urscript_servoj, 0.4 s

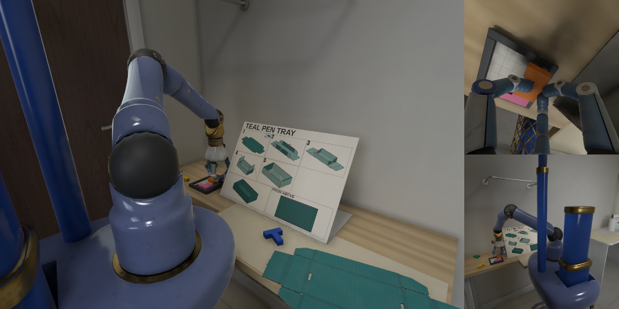R joints -72 56 -41 89 44 52 96, 430 371 36, 1 0 -100, 17 -99 0, 11, tips 0 -22 133, 7 6 132, -7 6 133. Torso joints 491. Base. Camera -40 -386 439, 55 77 -32, 80 -59 -3
servoj([-1.2614, 0.9850, -0.7228, 1.5469, 0.7641, 0.9054, 1.6755])
rq_move(235)
set_thumb([0.000, -0.022, 0.133])
set_index([0.007, 0.006, 0.132])
set_middle([-0.007, 0.006, 0.133])
set_torso([0.491])
set_base([0.000, 0.000, 0.0000])

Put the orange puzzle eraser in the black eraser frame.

servoj([-1.2582, 0.9986, -0.7099, 1.5512, 0.7734, 0.8860, 1.6680])
rq_move(254)
set_thumb([0.000, -0.014, 0.128])
set_index([0.006, 0.000, 0.130])
set_middle([-0.006, -0.001, 0.130])
